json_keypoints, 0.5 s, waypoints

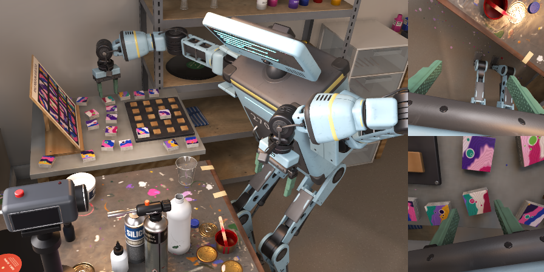R 377 -743 52, 0 0 -100, 100 -7 0, 60. L 324 218 212, 0 -2 -100, 0 -100 2, 110. Base. Camera 1082 816 1026, -52 -63 -58, -80 60 5
{"right": {"points": [376.5, -743.0, 172.3, 336.6, -739.9, 52.3, 416.6, -745.5, 52.3]}, "left": {"points": [324.6, 220.4, 332.1, 324.5, 153.4, 213.2, 324.4, 283.4, 211.1]}, "base": [0.0, 0.0, 0.000]}

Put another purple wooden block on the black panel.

{"right": {"points": [378.0, -744.0, 148.5, 338.3, -741.4, 28.4, 418.2, -747.1, 28.5]}, "left": {"points": [324.5, 220.4, 332.2, 324.4, 153.4, 213.3, 324.3, 283.4, 211.1]}, "base": [-0.1, -0.1, 0.000]}
